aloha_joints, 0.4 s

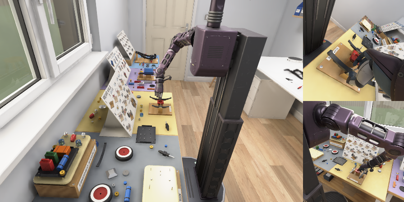R joints 39 75 -96 99 124 -29 -101, 255 -283 66, -4 -2 -100, 8 100 -2, 9, tips 14 23 91, 15 54 92, 6 36 59, -9 34 52, -18 34 47. Torso joints 784. Base. Camera 323 903 734, 0 -86 -50, -100 -2 3
[0.674, 1.309, -1.682, 1.721, 2.160, -0.509, -1.764, 0.12, 0.014, 0.023, 0.091, 0.015, 0.054, 0.092, 0.006, 0.036, 0.059, -0.009, 0.034, 0.052, -0.018, 0.034, 0.047, 0.784, 0.000, 0.000, 0.000]

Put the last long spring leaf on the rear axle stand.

[0.701, 1.346, -1.681, 1.770, 2.124, -0.525, -1.714, 0.12, 0.014, 0.024, 0.091, 0.015, 0.055, 0.092, 0.006, 0.036, 0.062, -0.009, 0.034, 0.055, -0.018, 0.033, 0.049, 0.784, 0.000, 0.000, 0.000]
